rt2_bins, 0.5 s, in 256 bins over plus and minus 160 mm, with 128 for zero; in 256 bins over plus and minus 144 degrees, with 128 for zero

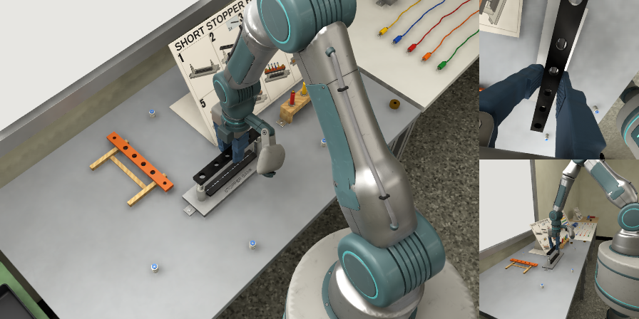R 488 -62 105, 1 0 -100, -99 -10 -1, 25. Camera -98 416 1187, 43 -36 -82, -64 -77 0

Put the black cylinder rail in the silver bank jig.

0 130 132 110 128 128 128 255
